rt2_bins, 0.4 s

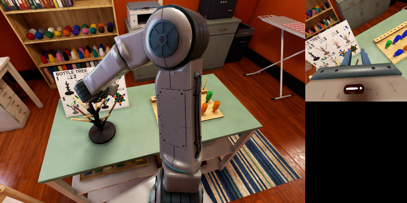R 564 21 331, 68 -46 -57, -63 -76 -13, 28. Base. Head -28 46. Camera -22 112 789, 62 -33 -71, -47 -88 0

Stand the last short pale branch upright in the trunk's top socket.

0 147 53 118 132 137 110 189 128 128 128 128 128
